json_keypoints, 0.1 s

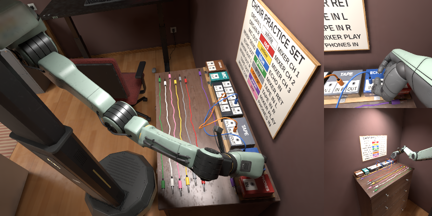R 68 -800 104, 57 4 -82, 6 -100 -1, 7, tips 22 38 129, 24 75 131, 8 53 88, -13 49 79. Base. Camera -319 -712 797, 57 32 -76, 36 -92 -12
{"arm": {"points": [-0.2, -805.1, 202.7, 67.5, -786.7, 104.5, 69.1, -813.7, 104.2], "thumb": [22.4, 38.0, 128.5], "index": [23.5, 75.1, 131.1], "middle": [8.0, 53.3, 87.6], "ring": [-13.4, 48.6, 79.1]}, "base": [0.0, 0.0, 0.000]}

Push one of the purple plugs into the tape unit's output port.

{"arm": {"points": [0.0, -804.2, 217.1, 66.2, -783.3, 117.9, 68.5, -816.6, 118.0], "thumb": [22.4, 32.0, 128.5], "index": [23.5, 80.1, 130.1], "middle": [8.0, 52.3, 89.6], "ring": [-13.4, 48.6, 79.3]}, "base": [0.1, 0.0, 0.000]}
